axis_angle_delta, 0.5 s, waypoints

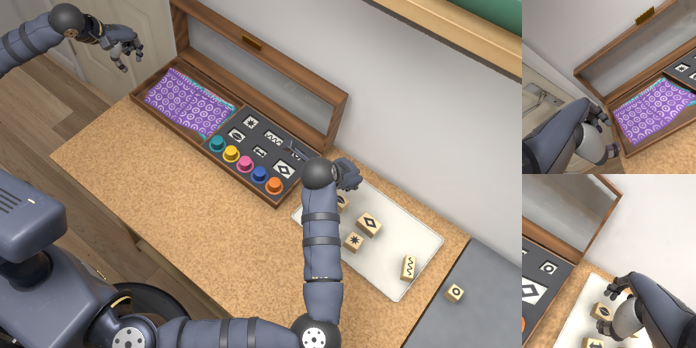R 618 -345 92, 0 0 -100, 97 -23 0, 42, tips 15 18 125, 24 75 126, 6 75 125, -10 40 66, -21 39 59. L 589 273 168, -1 -9 -100, -100 9 0, 19, tips 15 -23 124, 15 -70 126, 6 -43 74, -10 -41 66, -21 -39 60. Base. Camera 55 -492 1081, 43 27 -86, 57 -82 2

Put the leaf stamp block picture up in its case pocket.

right position: 1.0 -2.4 -4.0; rotation: -0.72 0.13 0.68 0.7; gripper: 4.2; thumb: 0.0 0.0 0.0; index: 0.0 0.0 0.0; middle: 0.0 0.1 0.0; ring: 0.0 0.0 0.0; little: 0.0 0.0 -0.1
left position: 0.0 0.0 0.0; gripper: 1.8; thumb: 0.0 -0.1 0.0; index: 0.0 0.0 0.0; middle: 0.0 0.0 0.0; ring: 0.0 0.0 0.0; little: 0.0 0.0 0.0
base: 0.0 0.0 0.0
